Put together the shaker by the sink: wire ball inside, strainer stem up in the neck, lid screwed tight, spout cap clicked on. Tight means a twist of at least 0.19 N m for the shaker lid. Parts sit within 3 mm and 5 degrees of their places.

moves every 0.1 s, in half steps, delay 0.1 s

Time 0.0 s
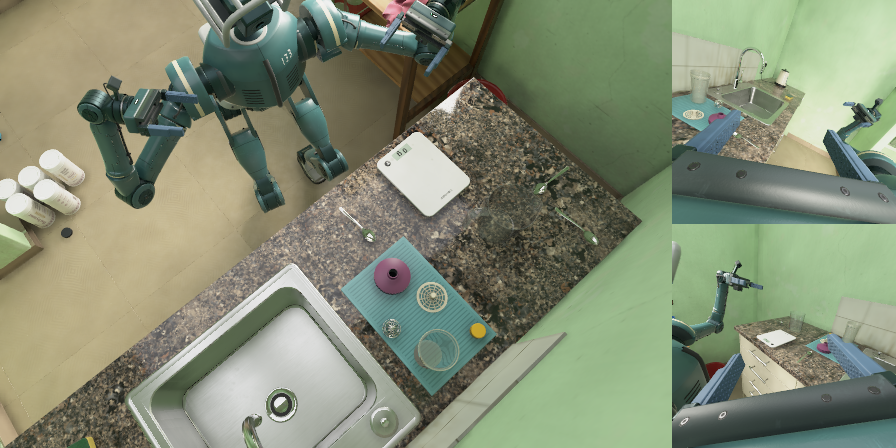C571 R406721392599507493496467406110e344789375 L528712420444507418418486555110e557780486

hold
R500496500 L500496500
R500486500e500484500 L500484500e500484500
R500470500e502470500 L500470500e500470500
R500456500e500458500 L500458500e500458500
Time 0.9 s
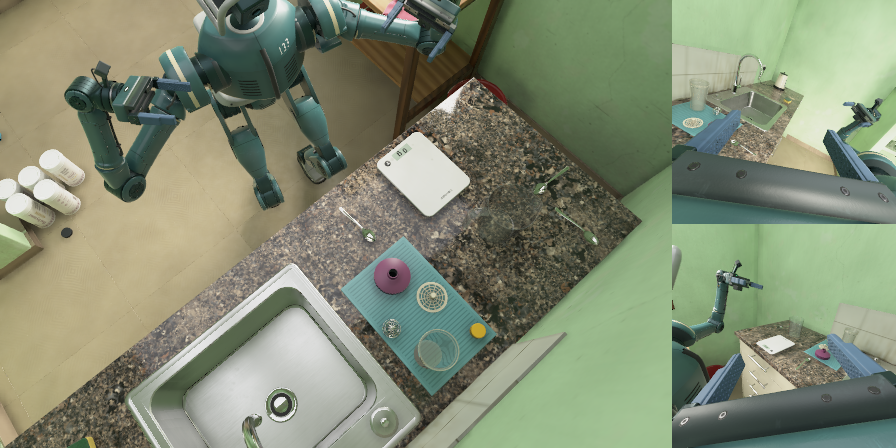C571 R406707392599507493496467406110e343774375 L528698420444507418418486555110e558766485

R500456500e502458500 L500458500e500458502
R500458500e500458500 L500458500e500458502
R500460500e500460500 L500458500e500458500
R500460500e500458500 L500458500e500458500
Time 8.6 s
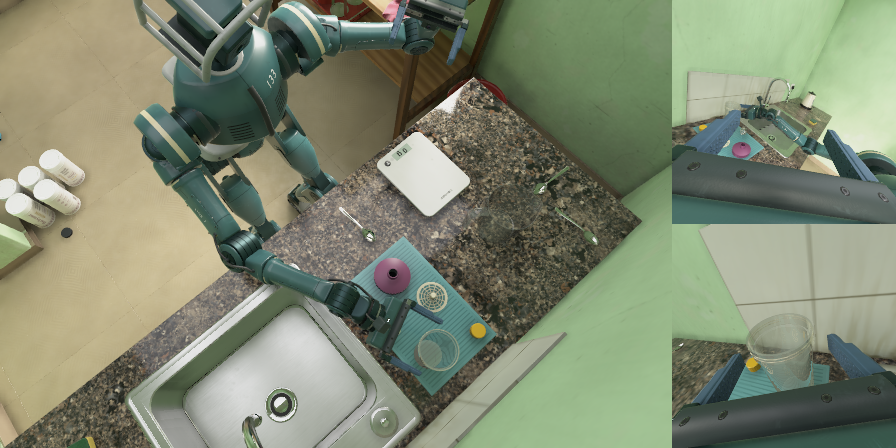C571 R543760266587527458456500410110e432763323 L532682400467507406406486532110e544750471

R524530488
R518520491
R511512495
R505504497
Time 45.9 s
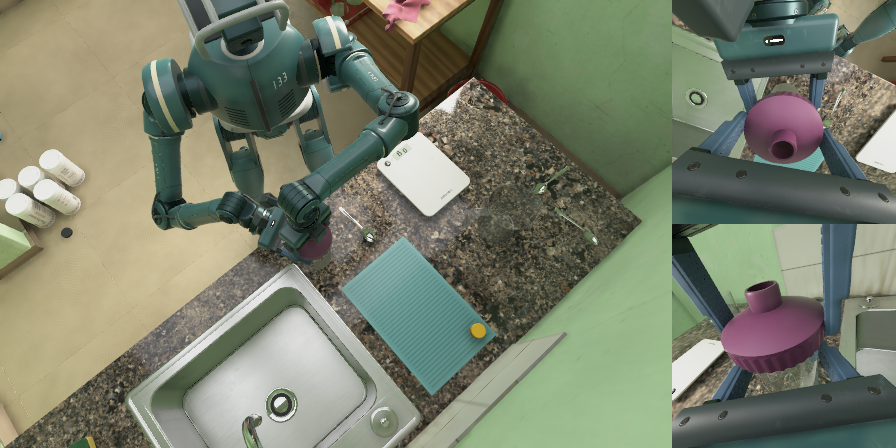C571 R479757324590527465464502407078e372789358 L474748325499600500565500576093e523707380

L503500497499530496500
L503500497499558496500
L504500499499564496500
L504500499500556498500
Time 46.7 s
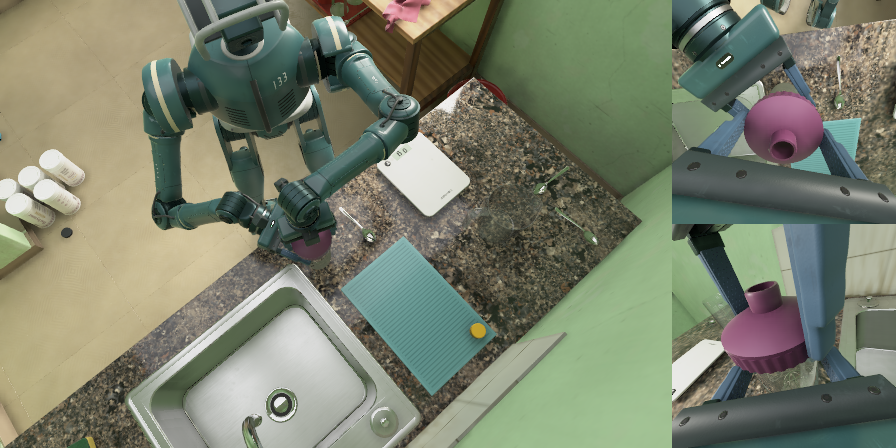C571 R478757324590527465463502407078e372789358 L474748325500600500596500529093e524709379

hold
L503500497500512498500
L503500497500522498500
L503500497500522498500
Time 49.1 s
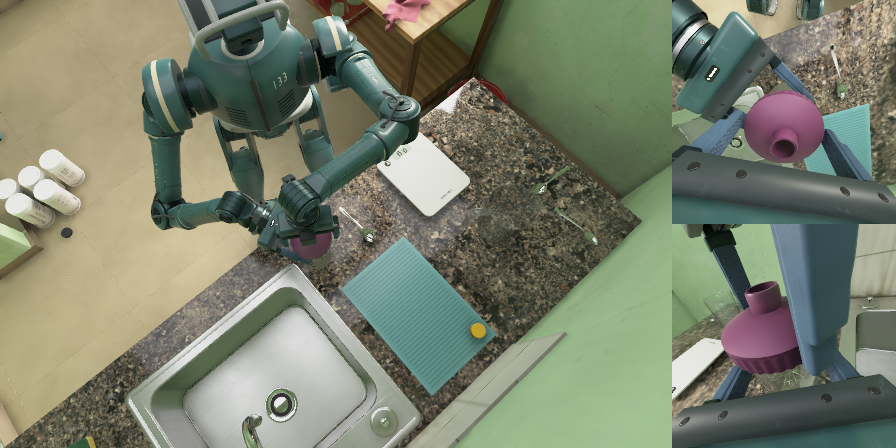C571 R478757325590527466464501407078e371789358 L474748326499600500599501515104e524710379

L503464497500478498500e486462510
L504450499500462500460e482458511
L514446497503448503500e486468510
L533452492506438507500e493468514
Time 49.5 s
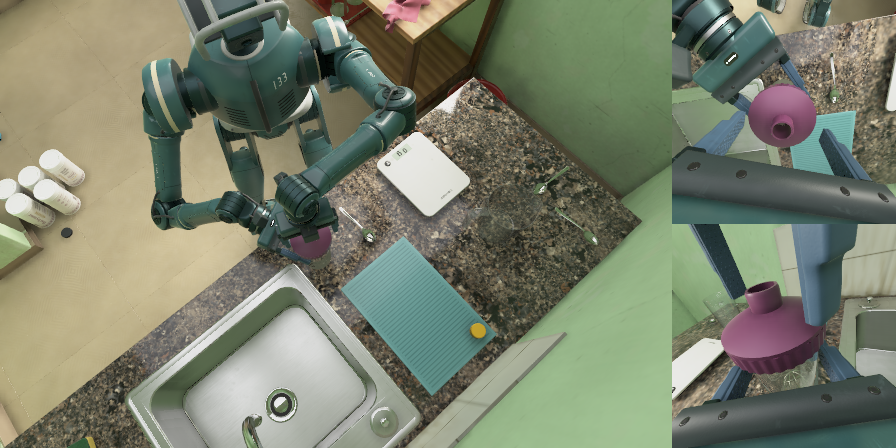C571 R478757325590527466464501407078e372789358 L475739325500600500594500535094e522704381

L558466485509430510500e506476517
L579484478510426514500e519494512
L592500473510422516500
L596510470507422519500
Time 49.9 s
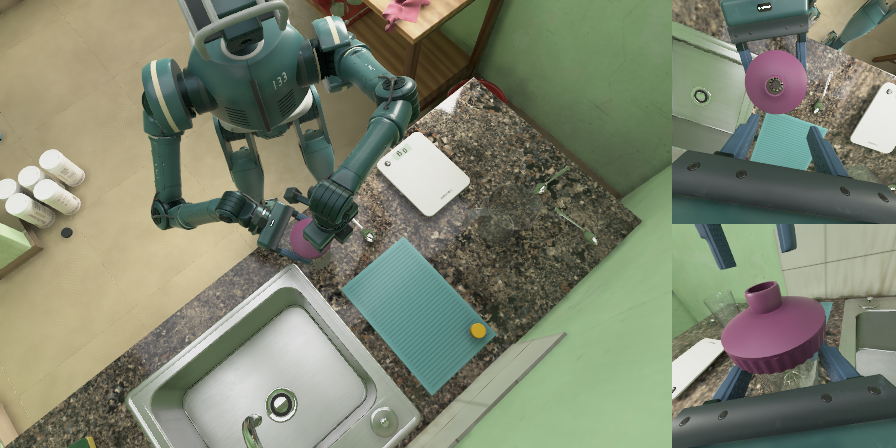C571 R478757325590527466464501407078e372789358 L491734320489599506557502582064e524700384

L595522468501422520500
L594532464495422522500
L591542461489422521500
L589546459485424520500
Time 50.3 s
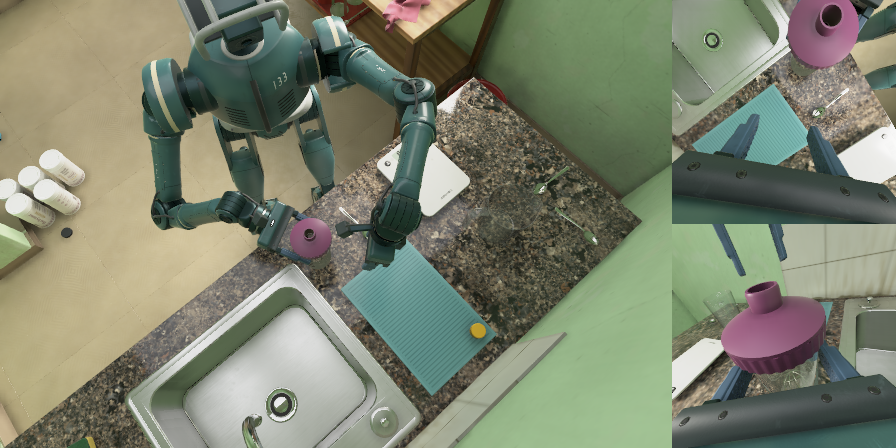C571 R478757325590527466464501407078e371789358 L509739313474597496508506599064e532705386

L589550459483424521500
L593550458481422521500
L595550458481422521500
L595548460483422521500
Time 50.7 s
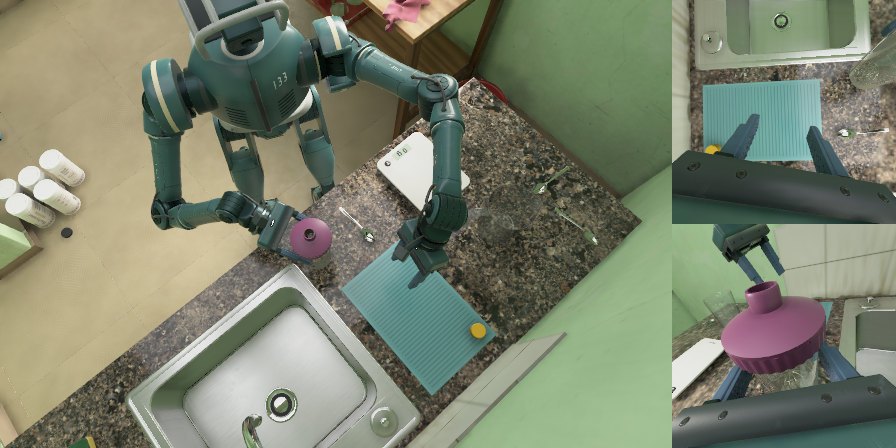C571 R478757325590527466464501407078e371789358 L531751303471589464444515582064e549715397

L595548460483424521500
L595548460481424521500
L597550461481422521500
L596548463482422519500
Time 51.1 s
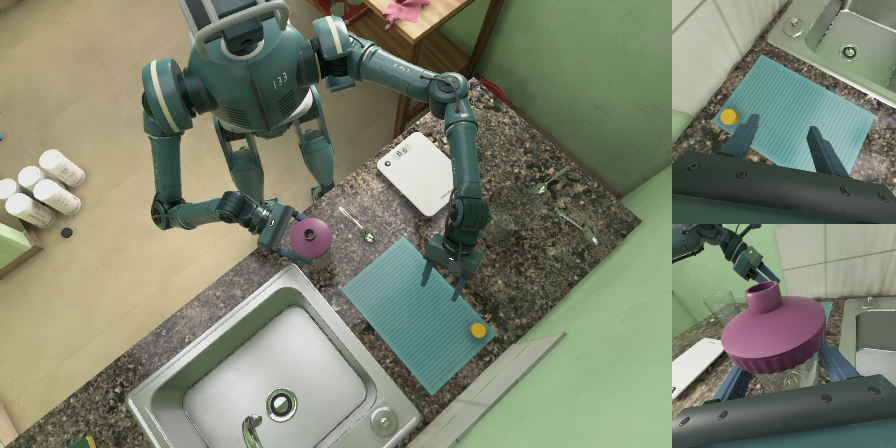C571 R478757325590527466464501407078e372789358 L552762295485579441407509536064e555722402

L587550462481424515500
L575556461478428512500
L556560461479434505500
L541558465482440501500e472504462
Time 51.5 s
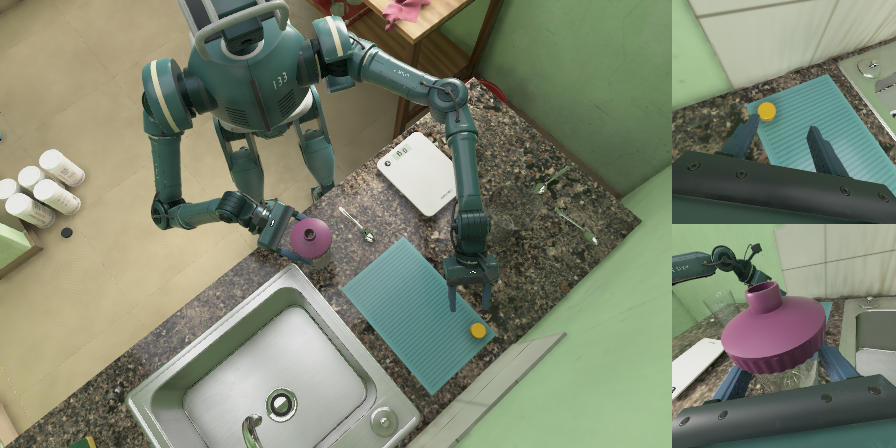C571 R478757325590527466464501407078e372789358 L568774287514571431402501482064e554726400

L524544471485454498500e469500458
L512528481491470496500
L506516490495484497500
L503506495498492499500
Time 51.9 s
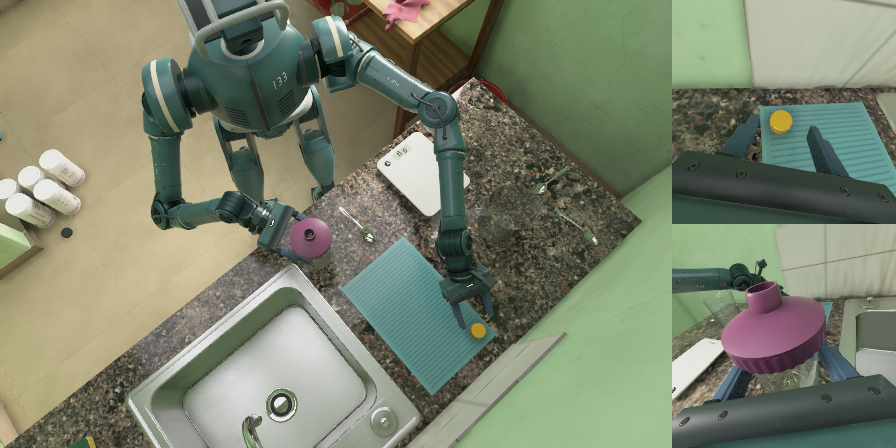C571 R478757325590527466464501407078e372789358 L572782283531566431409500459064e549727394

hold
hold
L498500499
L500508498
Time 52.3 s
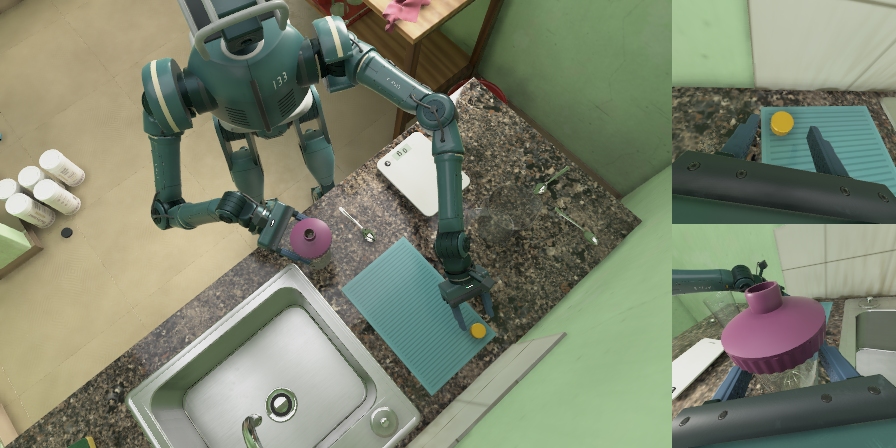C571 R478757325590527466464501407078e371789358 L572782283533565432410500457064e548727393

L501516498500500500485
L504524493
L507528486
L508532482
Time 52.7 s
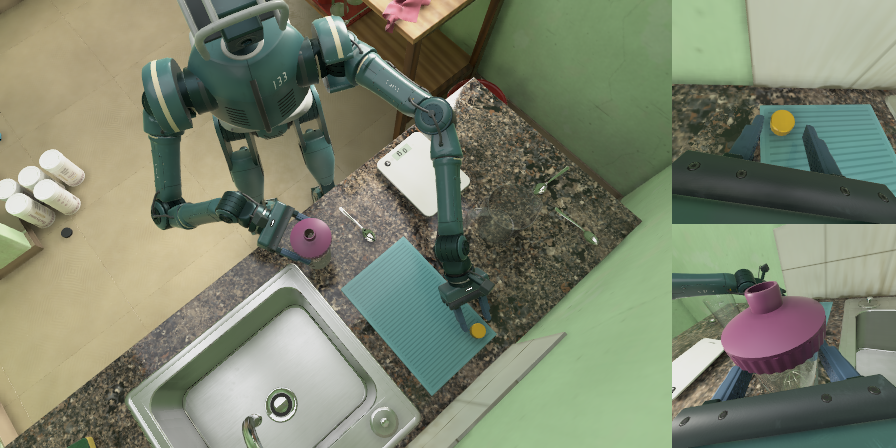C571 R478757325590527466464501407078e371789358 L573786281533565432410500457049e547729392

L507526480500498500500
L508518483
L506510490
L503506495
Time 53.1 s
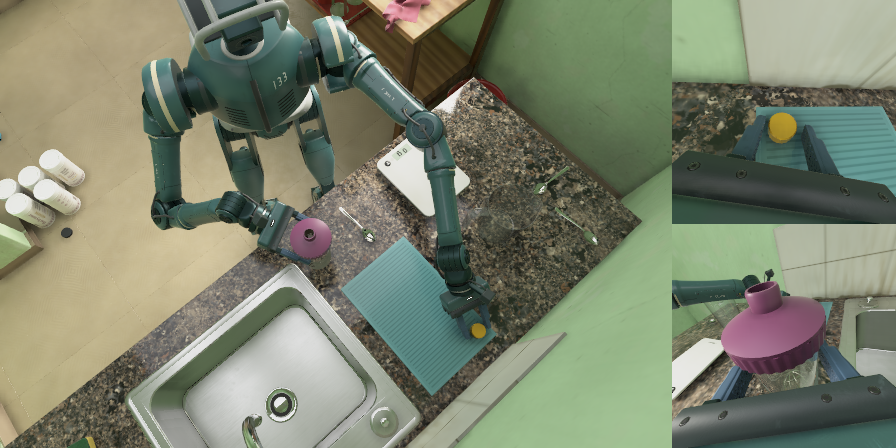C571 R478757325590527466464501407078e371789358 L574791278533565432410500456049e542736386

hold
hold
L500498500500500500475
hold
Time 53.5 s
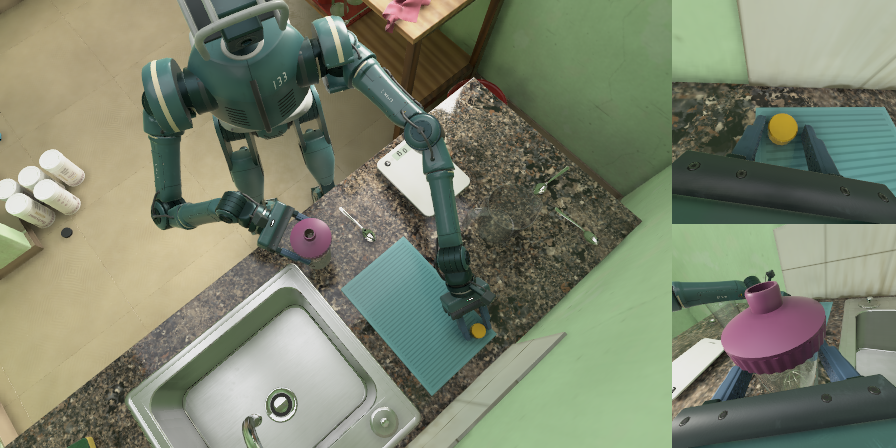C571 R478757325590527466464501407078e371789358 L575792277533565432410500456043e542736386

hold
hold
hold
hold
L496486501500504500500
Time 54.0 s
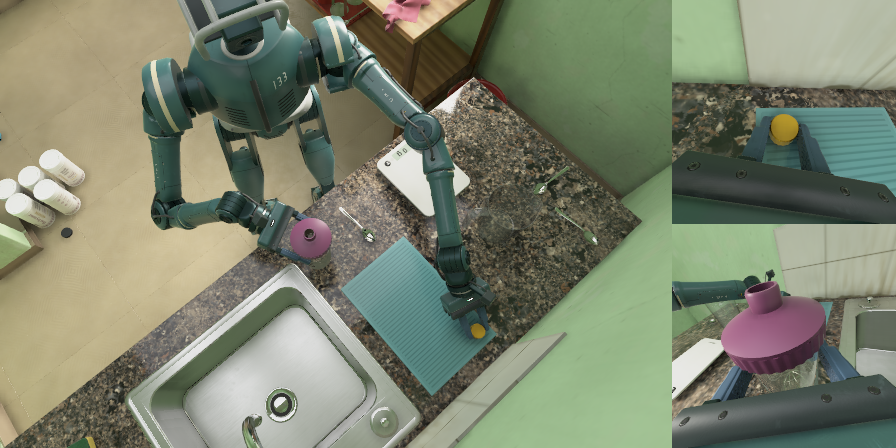C571 R478757325590527466464501407078e371789358 L575791277533565432410500456035e542736386

L489470505500508500500
L478448512500512502500
L465434517502516501500
L446426524502518500500
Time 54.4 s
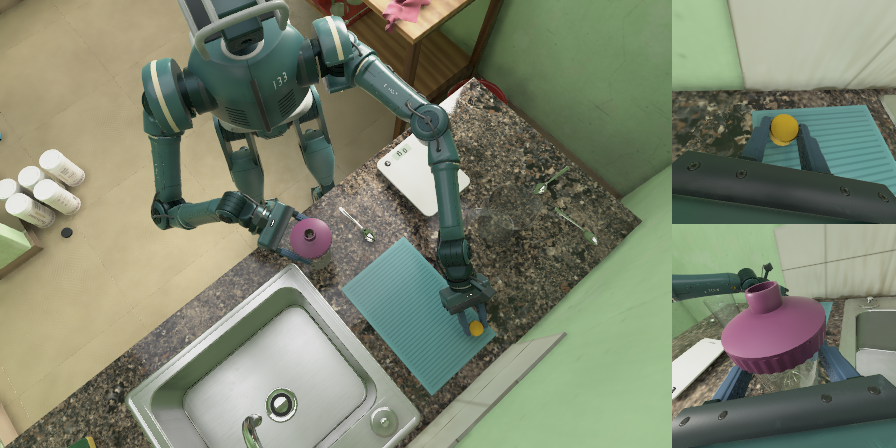C571 R478757325590527466464501407078e371789358 L570781279527566430407500464035e547729391

L430428532500520500500
L419432539500522502500
L415436540500522502500e522450546
L411438541502522500500e516456539
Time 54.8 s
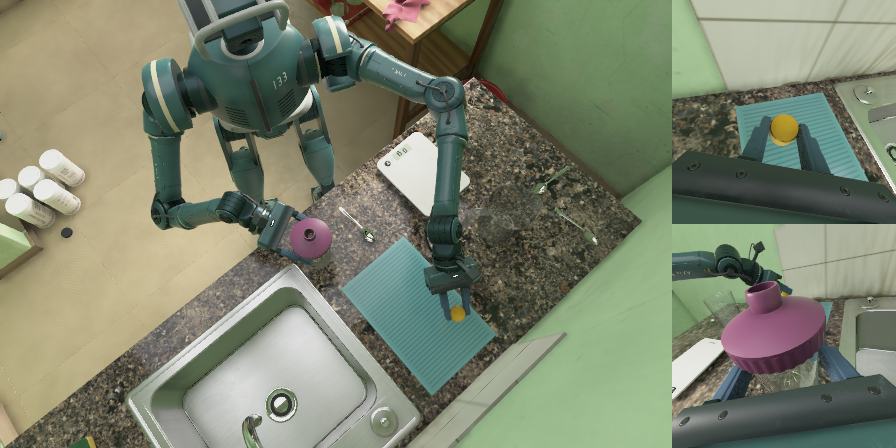C571 R478757325590527466464501407078e371789358 L556768286517565426403500477035e552721399

L409440541502522500500e513466536
L409438541500522502500e510470532
L411438541500522502500e508472531
L411438541502522500500e501470522
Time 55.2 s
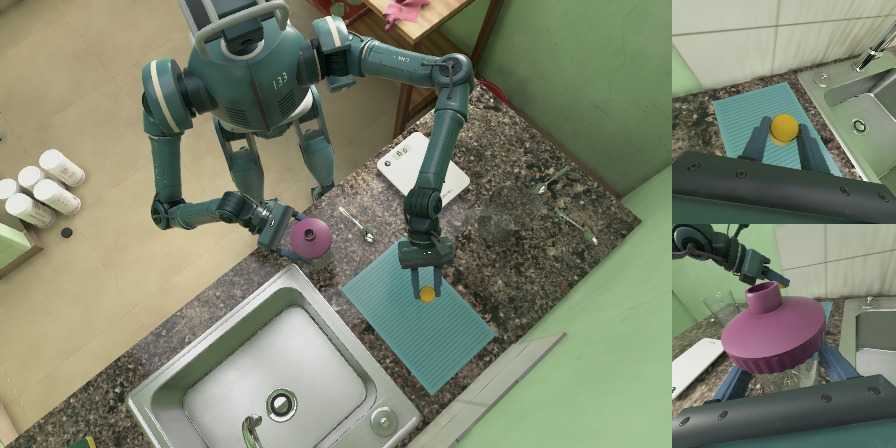C571 R478757325590527466464501407078e371789358 L534752296504565424400500495035e556711409

L409438541502522500500
L409438541500524502500
L409438541500522502500
L411442541500522500500
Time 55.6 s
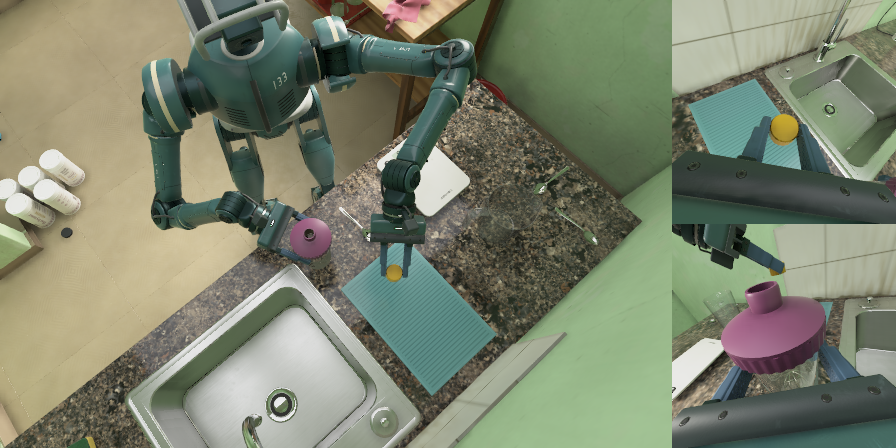C571 R478757325590527466464501407078e372789358 L515739305491566425401500512035e555706412

L409448541500522500500
L411462541502522500500e488474503
L413478540502520500500e487476499
L411492541500518502500e489482497
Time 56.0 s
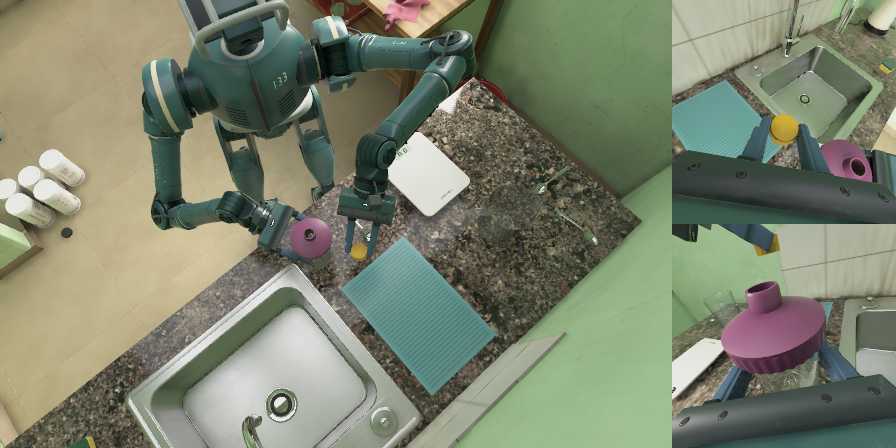C571 R478757325590527466464501407078e372789358 L496730314480566428404501527035e553700413

L413504540500518502500
L419508539500518500500
L430508534500516500500
L449504525500510500500
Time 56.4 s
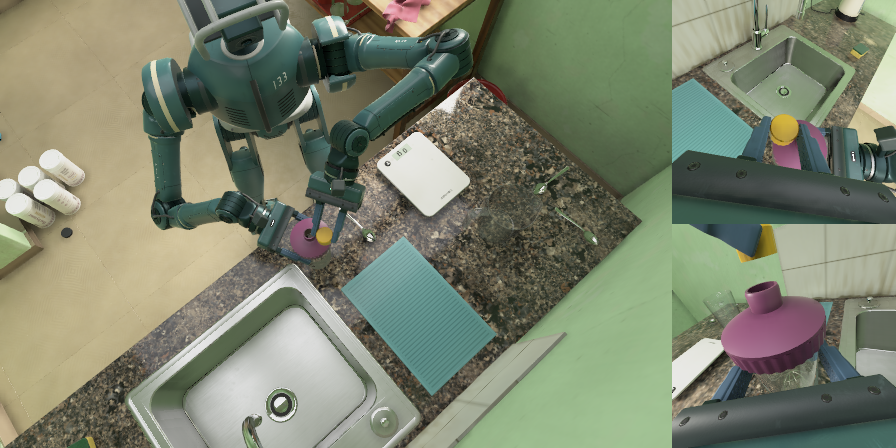C571 R478757325590527466464501407078e371789358 L479731323471566431408500539035e551698411

L467504517500506500500
L484502508500504500500
hold
hold
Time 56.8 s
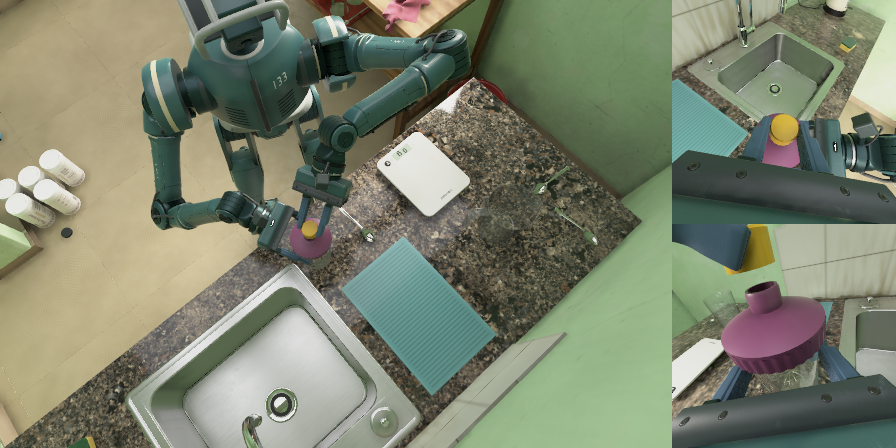C571 R478757325590527466464501407078e371789358 L475731325469566432409500542035e550697410

hold
L500502498
L498504499
L496510499
L494514500500500498500
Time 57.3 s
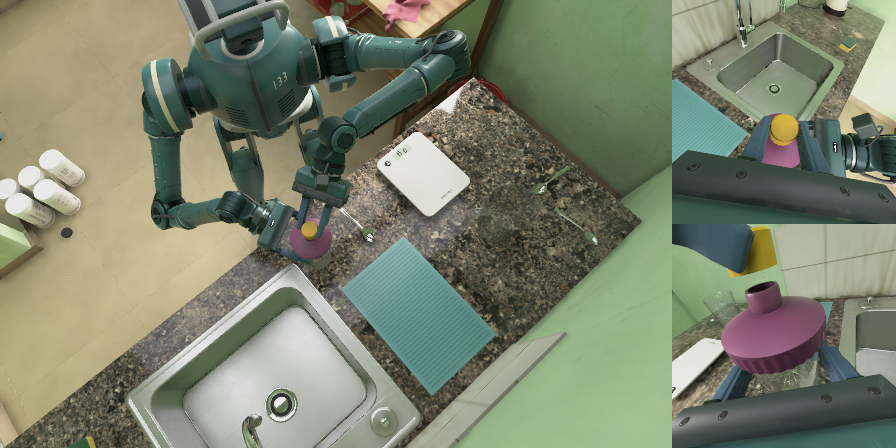C571 R478757325590527466464501407078e371789358 L474732325469566431409500542035e550697410

L494516500
L496518501
L500520500e498500499
L502520500
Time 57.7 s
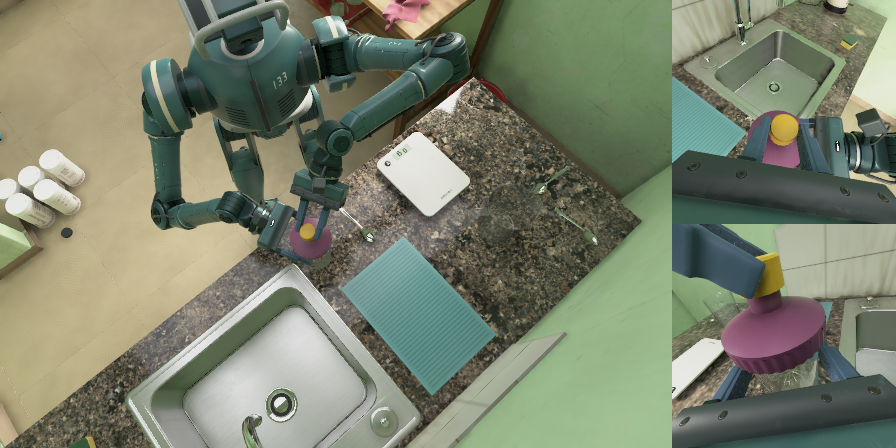C571 R478757325590527466464501407078e371789358 L473736325469566431409501542035e549698409

L500520500
L500520500
L500520500
L500522500
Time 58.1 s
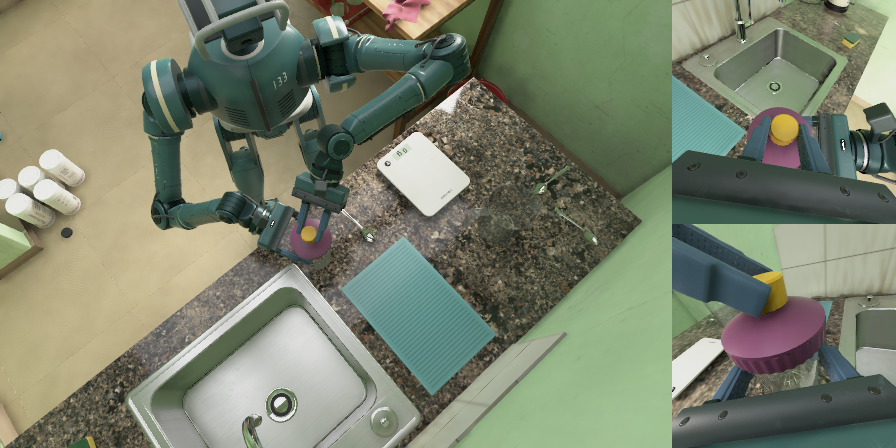C571 R478758324590528466464502407078e371789358 L474739324469565431409501541035e550699409

L500522500
L498520500
L498514500
L498508500
